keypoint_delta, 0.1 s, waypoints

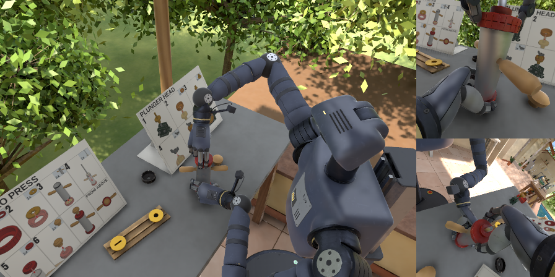R 13 858 767, 1 100 0, -7 0 -100, 59, tips 14 9 124, 24 82 126, 6 82 125, -10 43 56, -22 42 51. L 19 1019 774, -13 64 76, 98 21 0, 64, tips 18 -14 124, 21 -98 125, 1 -89 130, -10 -40 65, -22 -39 59. Base. Camera 1858, 2 70 71, 100 -3 0

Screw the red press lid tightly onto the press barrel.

R501501499482500506513500498t500498500i500502500m500502500r500500500l501499501 L499501500487496500514503500t499486499i499500500m500514499r500500502l500500500 B501500500
